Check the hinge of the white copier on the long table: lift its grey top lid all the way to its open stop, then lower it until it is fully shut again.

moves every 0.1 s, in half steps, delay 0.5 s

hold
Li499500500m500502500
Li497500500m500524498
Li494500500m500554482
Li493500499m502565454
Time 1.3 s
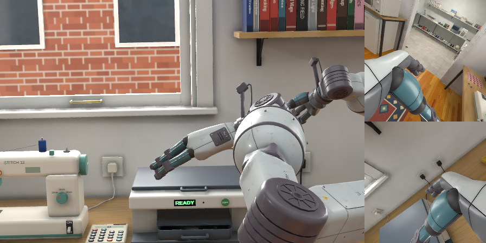C510 R580584750415548524544537582119t521486652i530630654m506630655e710590759 L497585605446558561573496568119t521513652i530370654m506370654e539582482

Lm503545450
Lm502518466
hold
Lm500502492
Li500501500m500500494
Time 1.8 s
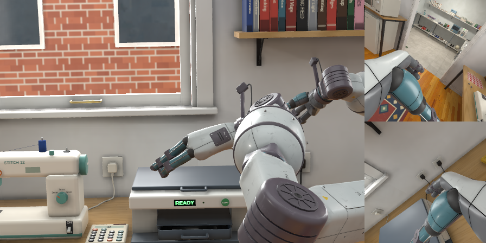C510 R580584750415548524544537582119t521486652i530630654m506630655e710590759 L497585605446558561573496568100t521514652i525371653m506415643e539582482

L488508503502502498500t500497501i500504501m500500496
L469520507504506496500t500496501i500504500
L450536516504510496500t500496501i499500499
L439552527505514494500t500496501
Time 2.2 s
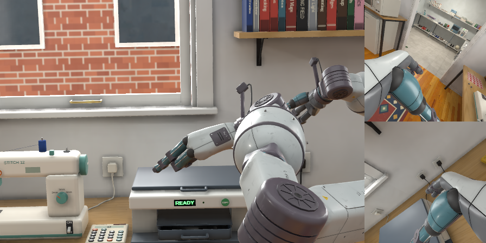C510 R580584750415548524544537582119t521486652i530630654m506630655e710590759 L497585605446558561573496568083t521514652i522374654m508445598e539582482

L438562541505516494500i500494498
L445566553504516496500t500490502i500501500m500500498
L459558553504514498500t500498500i500494498m500500499e495498506
L476540544502512498500t500495501i500498500e484544527
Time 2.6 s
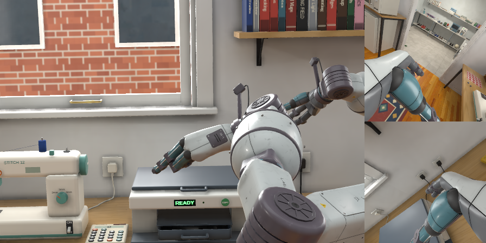C510 R581584750415548524544537582119t521486652i530630654m506630655e710590759 L493587606449558563575493566075t522510653i522384656m508446593e536596484

L486530539502510498500t500484502i500510501m500500497e478570538
L489528537500508498500t500501499i500494498m500500501e481560532
L489528535500506500500t500500499i500497500m500500501
L492532547500510500500t500490500i500508501m500500498
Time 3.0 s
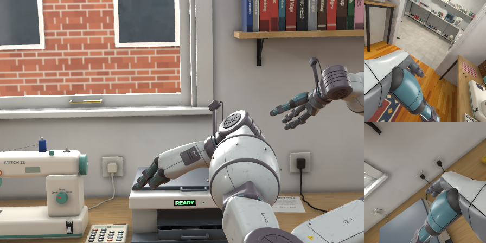C510 R580584750415548524544537582119t521486652i530630654m506630655e710590759 L481601616459558570581489557067t522503654i522387657m508446592e534603486

L491544572500514498500t500505499i500495499m500500501
L494550590498518498500t500498500i500501500m500500499
L499548600498518500500t500511498i500490497m500500502
L509540601498518502500e476564586
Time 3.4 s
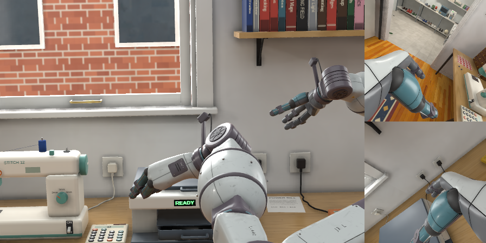C510 R580584750416548524544537582119t521486652i530630654m506630655e710589759 L478607624465559573585487552061t521498655i522386657m508446592e530616494

L519534602498518502500e478554586
L525528603498518504500e485562595
L529524605498520504500
L533520603496520504500
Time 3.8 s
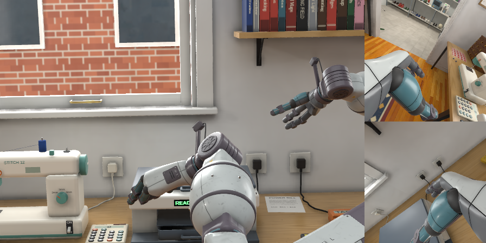C510 R580585750416548524544537582119t521486652i530630654m506630655e710590759 L477616639473560575590487542060t521497654i522386657m508446591e525633510

L537512602496518504500
L543506600498518504500e490520589
L547502599497518506500e490512585
L550498595497518506500e492508586
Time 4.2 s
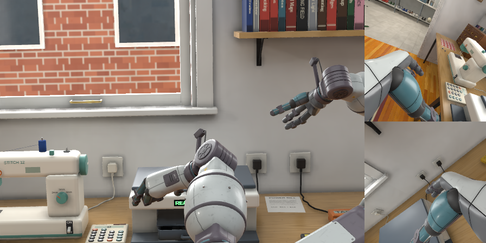C510 R581584750415548524544537582119t521486652i530630654m506630655e710590759 L481623661483562577595489530070t521504653i522380654m508446593e521645530

L554494595497518506500e496506588
L552490587497516508500e499502582
L551488577497516508500e499498572
L543488560497512506500
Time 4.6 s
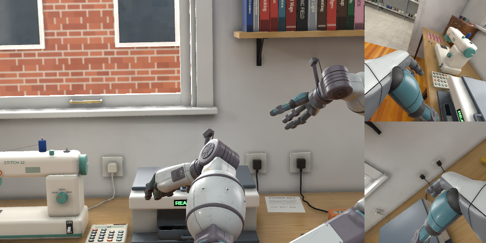C510 R580585750416548524544537582119t521486652i530630654m506630655e710590759 L490626683492564576598492517071t521504653i522380654m508446593e519649550

L530492543498508504500
L518494526500506502500
L509498511
hold
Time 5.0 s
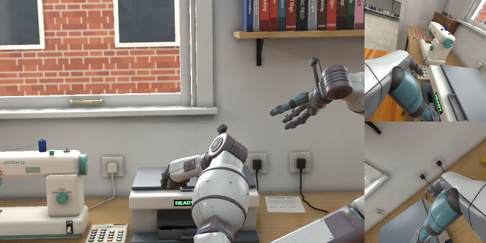C510 R580585750416548524544537582119t521486652i530630654m506630655e710590759 L501625702498566575600498505071t521504653i522380654m508446593e518650567

hold
hold
L500500500
L500502504
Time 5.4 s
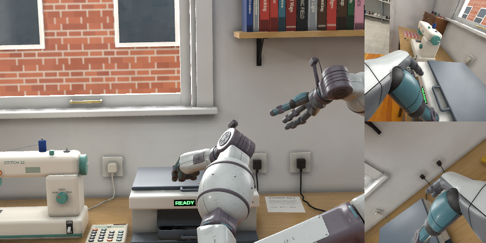C510 R580585750415548524544537582119t521486652i530630654m506630655e710590759 L507623710501567574600500499071t521504653i522380654m508446593e518650574

L498514520
L496528540
L497540556e511512537
L498544562e512514539
L497540552e513514533
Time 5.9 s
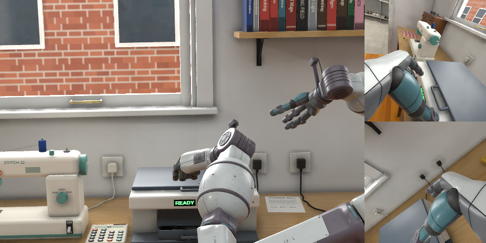C510 R580584750415548524544537582119t521486652i530630654m506630655e710590759 L507623710501567574600500499071t521504653i522380654m508446593e519650574

L499534536
L498528518
L499524506
L500518502
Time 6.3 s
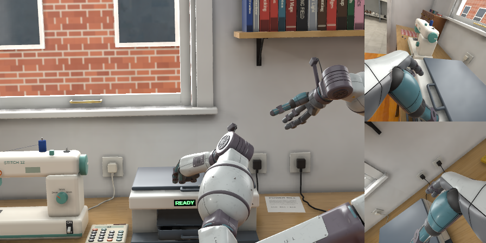C510 R580585750415548524544537582119t521486652i530630654m506630655e709590759 L506630719501567574600500499071t521504653i522380654m508446593e521652581

L500512500
hold
Lt497500500i499500500
L500508502t497497500i498503500
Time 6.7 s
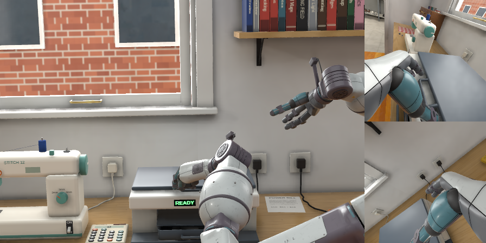C510 R580584750415548524544537582119t521486652i530630654m506630655e710590759 L506637726501567574600500499071t521504653i522380654m508446593e523655584

Lt498494500i499506500
Lt498490500i499510500
Lt498487500i499512500
Lt497497500i499503500
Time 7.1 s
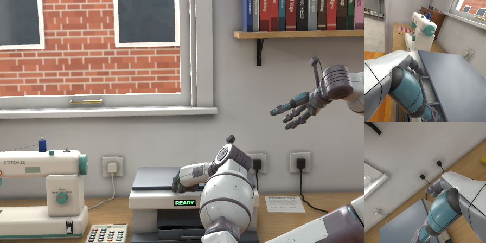C510 R581584750415548524544537582119t521486652i530630654m506630655e710590759 L506638726501567575600500499071t524504653i522380655m508446593e523656583

Lt498485501i500516501m500500498
Lt498472499i501529499m500501496
Lt499463496i502538496
L500506502m500500496
L500494502t499465495m500500496
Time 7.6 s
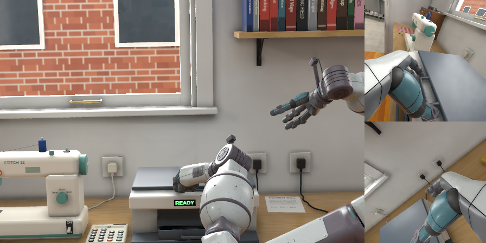C510 R581584750415548524544537582119t521486652i530630654m506630655e710590759 L506638726500566575600501499058t525495653i523388654m508446593e523656583

L498478502m500500496
L498462502m501500496e491478511
L500452502502500500500t502466496i504534497m501500496e489474511
L500456502t502468497i504532497m500500496
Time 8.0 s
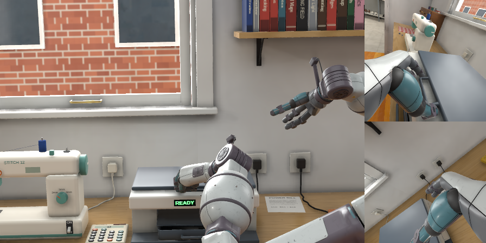C510 R581584750415548524544537582119t521486652i530630654m506630655e710590759 L506637726500566575600501499053t524492654i522391655m508446588e523656583

L500466502t501477499i503523499m500500498
L500480502t500492500i501508500m500500501
L500488500t499500500i499500500m500500503
Lt500500499i500499500m500500502
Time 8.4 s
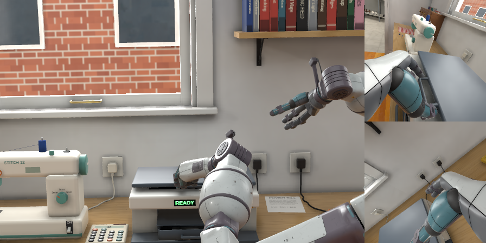C510 R580584750415548524544537582119t521486652i530630654m506630655e710590759 L506632726500567575600500499053t522492653i521391655m509446583e522652585

Lt501500500
Lt500501500i500499500
Lt500503500i500497500
Lt500507500i500493500m500500503
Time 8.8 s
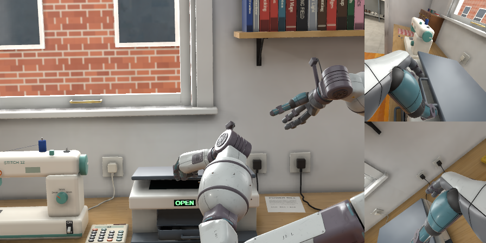C510 R580585750415548524544537582119t521486652i530630654m506630655e710590759 L506627727501566575600500499055t522494653i520391654m509446582e521650587

Lt499509500i500491500m500500506
Lt499510500i501493501m500500507
Lt500509500i501492499m500499506
Lt500505500i501496499
L500512496
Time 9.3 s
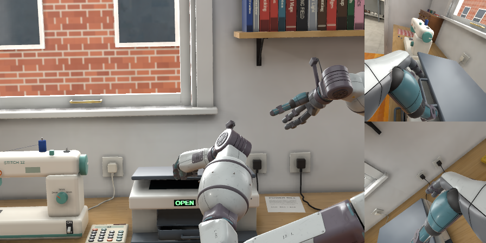C510 R580585750415548524544537582119t521486652i530630654m506630655e710590759 L506627727501566575600500499060t522497653i521386655m509446584e521650587

L501530488
L501542484m500500501
L503542486e505520472
L523526492e503514484
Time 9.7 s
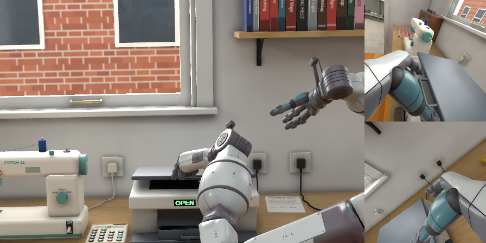C510 R580584750415548524544537582119t521486652i530630654m506630655e710590759 L506627727501566575600500499077t522509653i522379655m509446592e521650587

L547508496e506512503
L552486501e507504517
L538468503500500500500e500492524
L519448510e493478532
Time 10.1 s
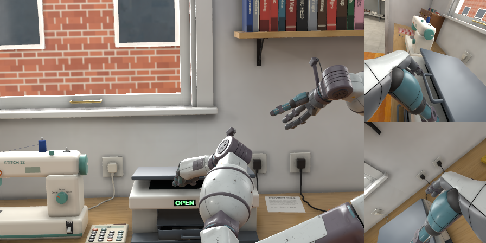C510 R580584750415548524544537582119t521486652i530630654m506630655e710590759 L506634724501566575600500499076t521509653i522380656m509445593e522654583

L509434515502500500500i500494498e491470537
L504416520i501494498e490458543
L504410524502502500500i502494498e489454549
L503404534502502500500i502494498e493448560
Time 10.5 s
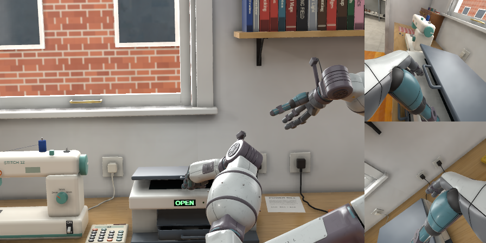C510 R580584750415548524544537582119t521486652i530630654m506630655e710590759 L515632724500566575600500499076t522509653i521380656m509445593e523655585

L500402544504502500500i502494498e496444566
L501400554i502494498e499438572
L503404560504500502500e503436575
L502410566504500502500i502493498e509436575
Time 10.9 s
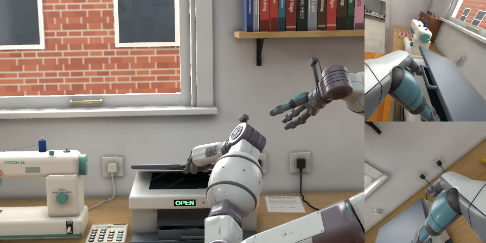C510 R580584750415548524544537582119t521486652i530630654m506630655e710590759 L516616727501565576600500499077t521509653i520378655m509445593e521647594

L502414570e515436574
L501420574504500500500e520438572
L501424578506500503500e524438570
L501436580506500503500e526444567
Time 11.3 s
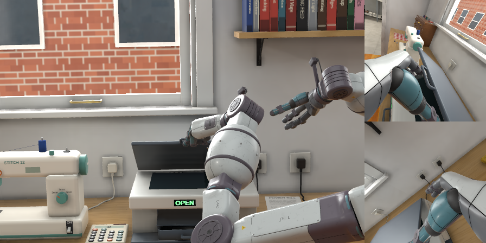C510 R580585750416548524544537582119t521486652i530630654m506630655e710590759 L516596738501563578600499499078t521509653i521377655m509445593e521635609

L501444578
L502458568504500502500
L503466560i501497499
L502478546504500502500
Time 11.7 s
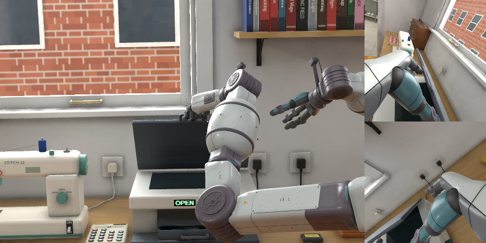C510 R580585750416548524544537582119t521486652i530630654m506630655e710590759 L516579754502562579600499499079t521509653i521374654m509445593e525621625

L501484534i502498499
L498492518504498502500i502498499
Li502498499
L502498502i501497499
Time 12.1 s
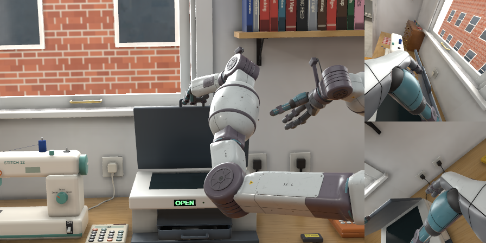C510 R580585750415548524544537582119t521486652i530630654m506630655e710590759 L517570769502560580600499499079t521509653i521373654m509445593e532611637

L502498500
hold
L500500502i501496498
L499498506i501495498
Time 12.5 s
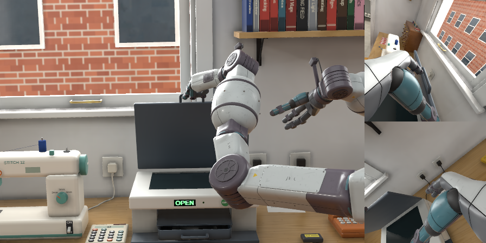C510 R580585750415548524544537582119t521486652i530630654m506630655e710590759 L517568774501559581600499499078t521509653i522375654m509445593e534609640

L501496510i501495498
L501496512i501494497
L501496512i501493497
L501496512
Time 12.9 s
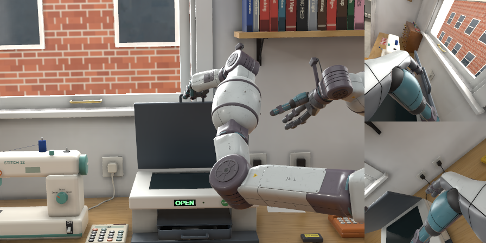C510 R580584750415548524544537582119t521486652i530630654m506630655e710590759 L517568774500559581600500500078t521509653i522376654m509445593e534609640

L499496512i501493497
L500502498i502493497
Li503492497
Li503492497
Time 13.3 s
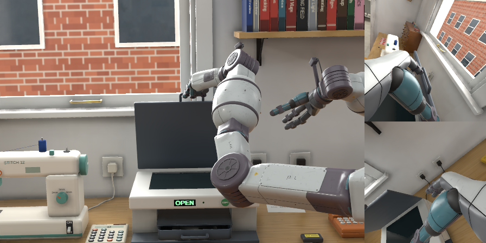C510 R580585750415548524544537582119t521486652i530630654m506630655e710590759 L517567776501559581600500500079t521509653i522375654m509445593e535608642

R500500500
hold
Li501493497
L498500496
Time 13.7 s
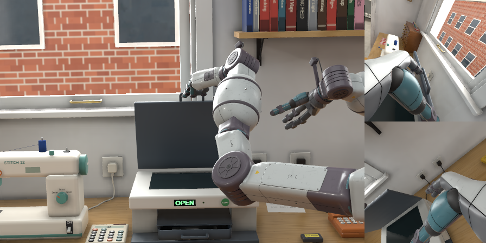C510 R580584750415548524544537582119t521486652i530630654m506630655e710590759 L517567776500559581600500500079t521509653i521373654m509445593e536608642

L498500480500502500500
L499492468
L498470476i499501500
L502450498i499503501
L503450530i499502501
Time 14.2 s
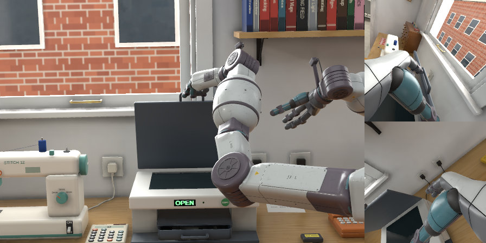C510 R580584750415548524544537582119t521486652i530630654m506630655e710590759 L517567776500559581600500500080t521509653i522372653m509445593e535608642

L503466553
L500486564e533460537
L500506562e529472531
L500530546
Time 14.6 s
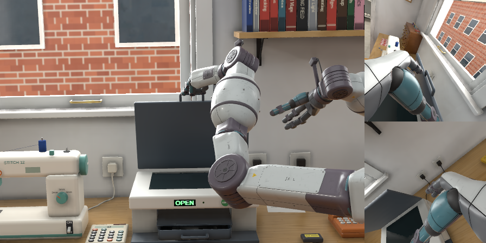C510 R580584750415548524544537582119t521486652i530630654m506630655e710590759 L517561771501558581600500499078t521509653i522375654m509445593e534606641

R500500500 L500544520
L498546478
L495538441500500500500
L496532415498500500500
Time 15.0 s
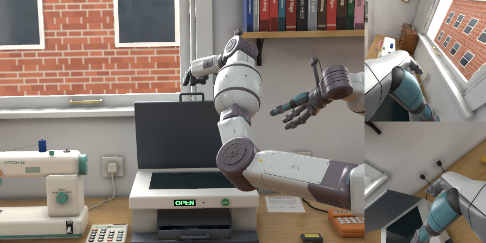C510 R580584750415548524544537582119t521486652i530630654m506630655e710590759 L517558783502559581600499498079t521509653i521375654m509445593e541597648

L499534403e450554433
L499544401496500500500
L497552403
L497558405494500497500i499500500
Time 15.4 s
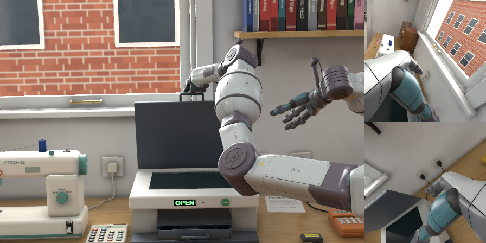C510 R580585751415548524544537582119t521486652i530630654m506630655e710590759 L517566781501559581600500499078t521509653i522375654m509445593e538605645

L498566407494500497500e467558423
L498572411494500499500
L497580417494502499500
L499586428494502497500
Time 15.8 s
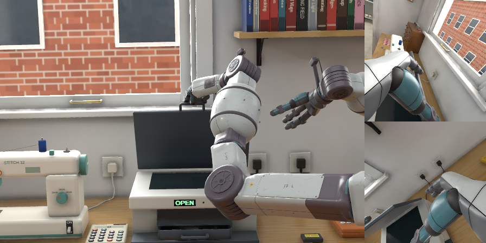C510 R580585750415548524544537582119t521486652i530630654m506630655e710590759 L517575761500560580600501499078t521509653i522375654m509445593e529618631

L498590436494500497500e489560425
L499594444494500499500e491556425
L499594450e496554429
L499588462496500498500e503550440
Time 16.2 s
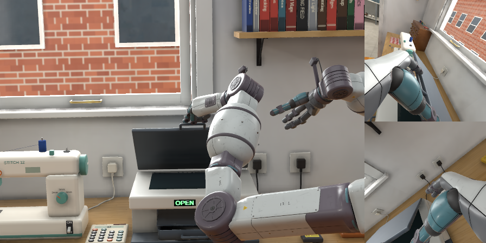C510 R580584750415548524544537582119t521486652i530630654m506630655e710590759 L517589742500562578600501499078t521509653i521375654m509445593e523631615

L501580472496500498500e507542450
L500570480496500500500
L499560486
L499548492498500500500
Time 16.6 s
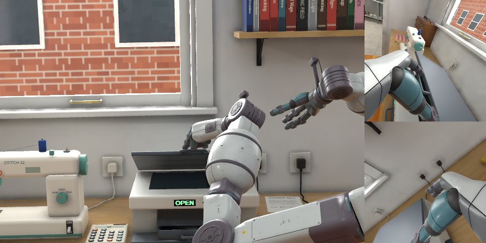C510 R580585750415548524544537582119t521486652i530630654m506630655e710590759 L516609730500564577600501499078t521509653i521375654m509445593e521644599

L501538494
L500530496
L500520498e499504490
L500516498498500500500
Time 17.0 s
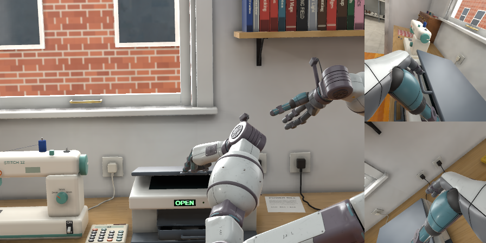C510 R580585750415548524544537582119t521486652i530630654m506630655e710590759 L516624725500566575600500499078t521509653i521375654m509445593e523652590

L500512498
L500510500
L500508500
L500508500
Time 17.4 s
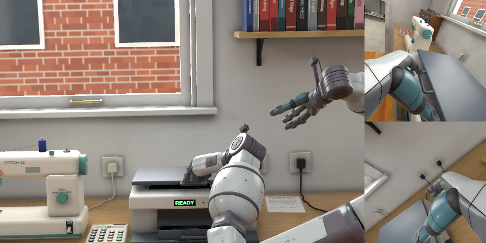C510 R580584750415548524544537582119t521486652i530630654m506630655e710590759 L516630724501566575600500499078t521509653i521375654m509445593e524656587

L500506500
L500506500
L500506500
L500508500
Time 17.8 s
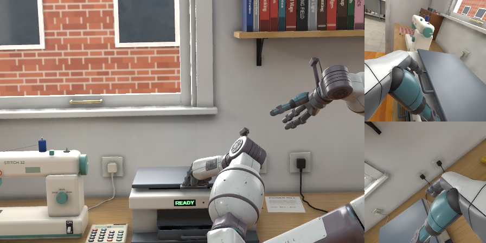C510 R580584750415548524544537582119t521486652i530630654m506630655e710590759 L516632724501567574600500499078t521509653i521375654m509445593e524656586

L500508500
L500508500
L500508500
L500508500
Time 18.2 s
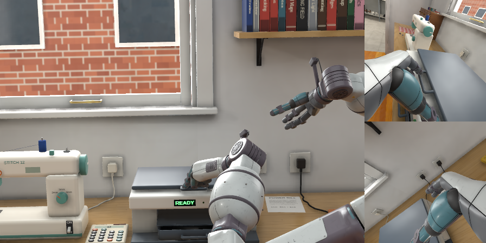C510 R580584750415548524544537582119t521486652i530630654m506630655e710590759 L516634724501567574600500499078t521509653i521375654m509445593e524657586

hold
hold
L498486496t500501500i498500500
L499462486t500504499i498496499e488478501
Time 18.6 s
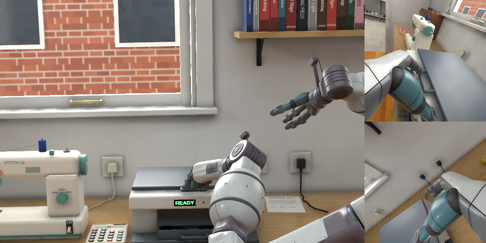C510 R581584750415548524544537582119t521486652i530630654m506630655e710590759 L516635724500567575600501499079t521509653i522375654m509445593e525658585

L499436466t500504499i499495499e481468492
L499422446t500503499e478464480
L499422428i501499500e475466466
L497426419e476466456
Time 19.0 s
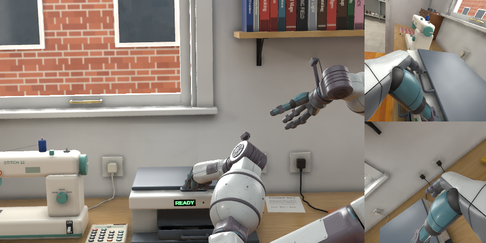C510 R580585750415548524544537582119t521486652i530630654m506630655e710590759 L516634723500567575600501499079t521510653i522375654m509445593e524657585

L499444426
L499460442
L501480468
hold
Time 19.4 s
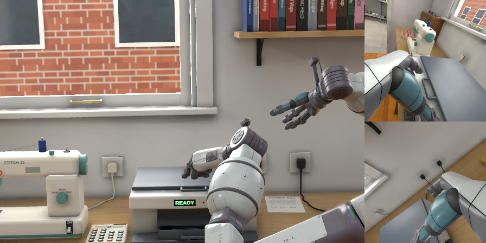C510 R581584750415548524544537582119t521486652i530630654m506630655e710590759 L516619713500566575600501499084t521513652i521372653m509445593e520651581

hold
L498502500
hold
hold
